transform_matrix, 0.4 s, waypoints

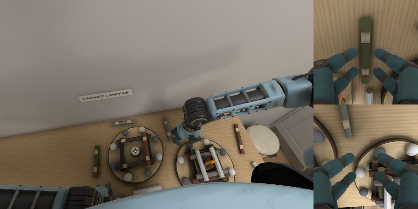R 309 -169 876, 0 1 -100, -10 -99 -1, 34, tips 18 -25 131, 19 25 131, -19 25 131, -19 -25 131. L 151 179 804, 0 0 -100, 100 -4 0, 26, tips 18 21 131, 19 -21 131, -19 -21 131, -19 21 131. Base. Camera 122 -13 1463, 54 -11 -84, -19 -98 0
right matrix: 0.995 -0.103 0.000 0.309 -0.103 -0.995 0.006 -0.169 -0.001 -0.006 -1.000 0.876; gripper: 0.034; thumb: 0.018 -0.025 0.131; index: 0.019 0.025 0.131; middle: -0.019 0.025 0.131; ring: -0.019 -0.025 0.131
left matrix: 0.038 0.999 -0.002 0.151 0.999 -0.038 0.000 0.179 0.000 -0.002 -1.000 0.804; gripper: 0.026; thumb: 0.018 0.021 0.131; index: 0.019 -0.021 0.131; middle: -0.019 -0.021 0.131; ring: -0.019 0.021 0.131
base: 0.000 0.000 0.000

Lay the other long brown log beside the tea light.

right matrix: 0.982 -0.191 -0.003 0.298 -0.191 -0.982 -0.001 -0.328 -0.003 0.001 -1.000 0.867; index: 0.019 0.026 0.131; ring: -0.019 -0.026 0.131
left matrix: 0.038 0.999 -0.002 0.150 0.999 -0.038 0.001 0.179 0.001 -0.002 -1.000 0.804; gripper: 0.025; index: 0.019 -0.022 0.131
